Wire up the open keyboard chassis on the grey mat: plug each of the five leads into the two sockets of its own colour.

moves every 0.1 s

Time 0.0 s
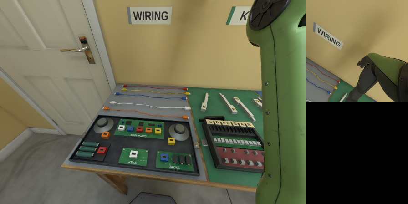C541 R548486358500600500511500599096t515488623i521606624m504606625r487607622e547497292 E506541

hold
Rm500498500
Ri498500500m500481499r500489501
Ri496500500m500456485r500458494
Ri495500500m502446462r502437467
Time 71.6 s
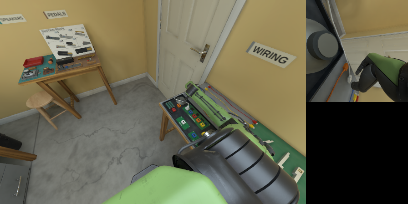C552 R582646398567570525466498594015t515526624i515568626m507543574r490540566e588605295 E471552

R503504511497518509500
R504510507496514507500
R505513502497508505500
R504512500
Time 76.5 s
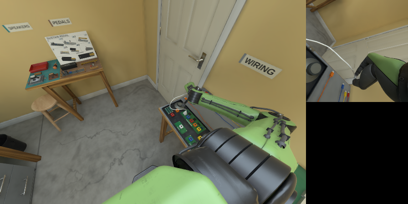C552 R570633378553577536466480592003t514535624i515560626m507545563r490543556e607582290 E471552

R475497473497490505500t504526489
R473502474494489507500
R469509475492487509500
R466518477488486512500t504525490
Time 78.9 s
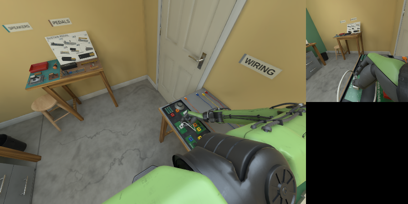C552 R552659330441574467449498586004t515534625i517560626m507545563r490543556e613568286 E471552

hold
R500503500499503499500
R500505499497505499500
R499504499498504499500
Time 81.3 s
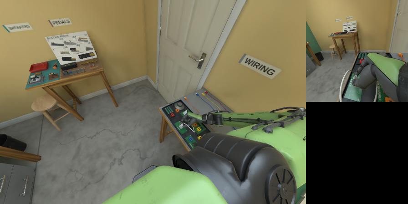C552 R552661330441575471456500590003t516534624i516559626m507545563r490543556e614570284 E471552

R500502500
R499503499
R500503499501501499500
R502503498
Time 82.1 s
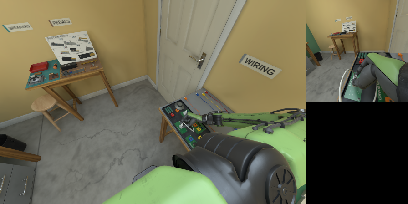C552 R553662330441576472457499590003t517534624i516559626m507545563r490543556e614571283 E471552

R502505499501501498500
hold
hold
R502503499
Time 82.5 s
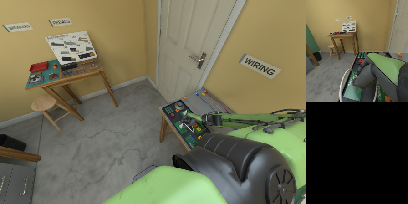C552 R552663330442577473457499590003t517534624i516559626m507545563r490543556e614571282 E471552

hold
hold
R502503498
R502504498500501499500
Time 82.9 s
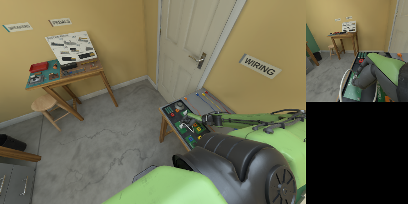C552 R552663330442577473457498590003t517534624i516559626m507545563r490543556e614571282 E471552

R503505498
R504505498
R504505498500501499500
R504506499500502499500
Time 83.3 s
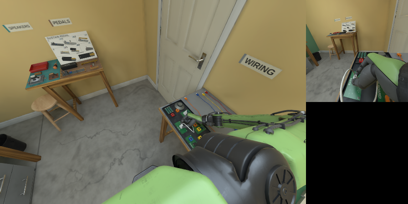C552 R553663330441577474458498591002t517535624i516559626m507545563r490543556e614572282 E471552

R504506499501502499500
R502506499501502498500
R502505499
hold
hold
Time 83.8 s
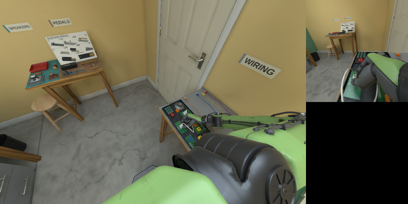C552 R553664330442577476459497591003t518535624i516559626m507545563r490543556e614573281 E471552

hold
R501503499
R500503500
R499503500
Rt499519493i503480492m500500502r500499502
Rt498505498i501495497m500499505r500497506
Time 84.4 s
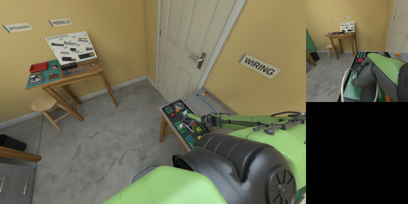C552 R552664330442578476459497591003t518534624i516558626m507545563r490543556e614573281 E471552

Rt497495500i499506500m500497508r500499507
Rt497494500i499508500m499499508r500498507
Rt497495500i499508500r500499505
Rt499497500i500504500m500501503
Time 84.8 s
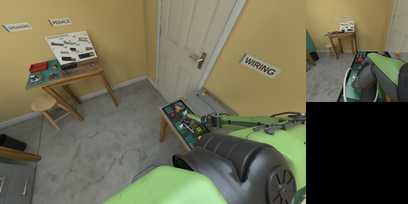C552 R552665329442578476460498591012t515528625i515565625m506543572r490540565e614573280 E471552

Rt500499500i500501500m500500502
R500498501t501500500
R503494503498497502500
R507488505496494504500t500501500
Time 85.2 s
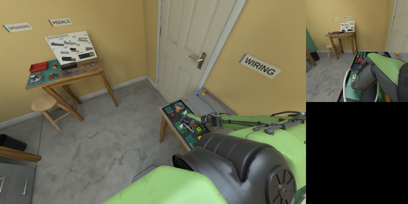C552 R553663330442577475458498591013t515527624i515567625m506543574r490540566e614572281 E471552

R510483506495493506500
R511482505495493507500
R508487503497495505500
hold
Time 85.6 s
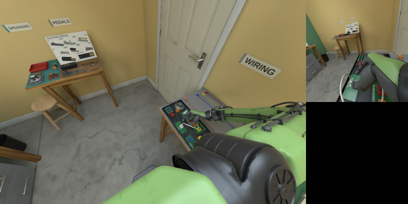C552 R557657332438570464450500587012t515528624i515566625m506543574r490540566e613568287 E471552

hold
hold
hold
hold
R500495500e500495500
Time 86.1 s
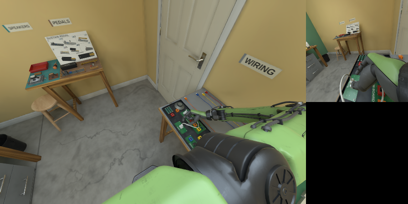C552 R557657332438570464450500586012t515528624i515566625m506543574r490540566e613568287 E471552

R500487500e500487500
R500481500e500481500
R499482499e500482500
R499489499e500489499
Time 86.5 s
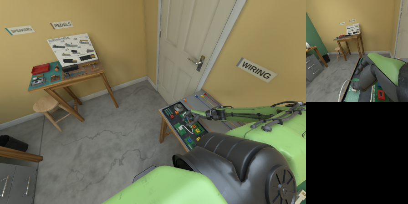C552 R557656332438570464450500586012t515528624i515566625m506543574r490540566e613568287 E471552

R500497499
hold
hold
hold
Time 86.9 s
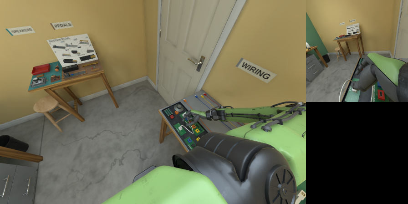C552 R557657331438570464450500586012t515528624i515566625m506543574r490540566e613568287 E471552

R500498500499500501500t500499500i500501500
R500488501497496504500
R500475502495491508500
R499463503492488511500
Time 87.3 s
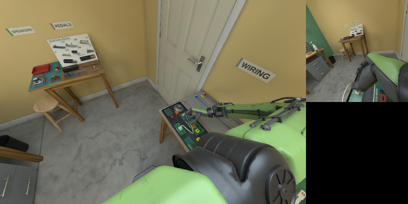C552 R557649332436563456443500582014t515527624i515567625m506543574r490540566e612566290 E471552

R500455503491486513500
R506453503491484511500
R515455502493482507500
R528463505497481500500
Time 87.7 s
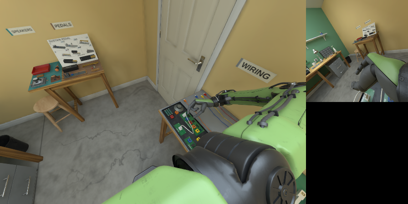C552 R561630333443549435425500566014t515527624i515567625m506543574r490540566e608558299 E471552

R540472508501481494500
R546482513504485490500
R546490518507491487500
R546498522511495486500
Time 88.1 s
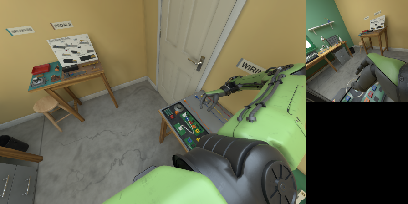C552 R581624339464562430415509552014t515527624i515567625m506543574r490540566e602550309 E471552

R545505524515498485500
R540514527518501484500
R535521529521504483500
R532528529523506484500
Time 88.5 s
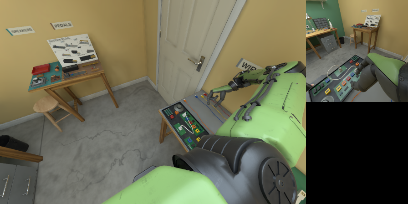C552 R598631351479585451419513558014t515527624i515567625m506543574r490540566e600550311 E471552

R530533526525507485500
R528533526523508484500
R524531525521508483500
R517529523518507484500
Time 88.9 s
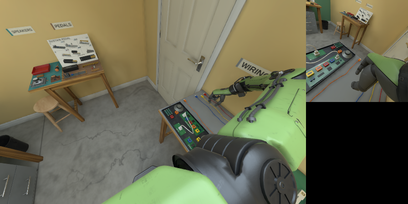C552 R609645363496598482429510570014t515527624i515567625m506543574r490540566e603553307 E471552

R509527519515506484500
R504525515513505485500
R500523512512505485500
R497521509511505485500
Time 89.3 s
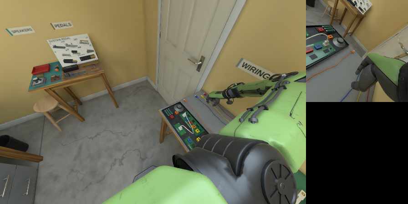C552 R612655370518598500437512577014t515527624i515567625m506543574r490540566e605554305 E471552

R495517506510505486500
R494514503509505486500
R493511501508505486500
R493507499508504486500
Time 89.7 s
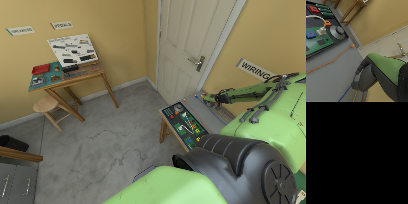C552 R610661371538592510445514582014t515527624i515567625m506543574r490540566e605554304 E471552

R494504497508505486500
R495501494508505485500
R495497492507505485500
R497493491507506485500
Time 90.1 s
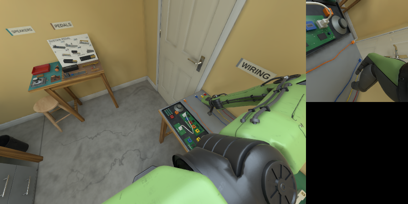C552 R608660369557581516454515588014t515527624i515567625m506543574r490540566e606555303 E471552

R499489489507507484500
R503485487507508483500
R507482486507508483500e504505493
R514478486507510482500e507509488
